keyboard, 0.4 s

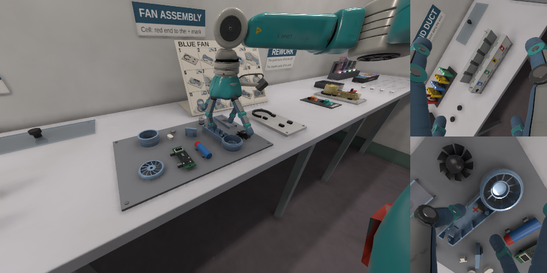R 50 189 386, 0 100 -1, -82 -1 -58, 44, tips 0 -29 123, 96 0 109, 0 29 123, -96 0 109. L -411 -122 -168, -14 62 77, 98 -1 19, 126, tips 0 73 123, 73 0 123, 0 -73 123, -73 0 123. Base. Head -38 32. Camera 246, 0 52 85, 100 0 0

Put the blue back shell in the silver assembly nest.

R> f9 e1 x1
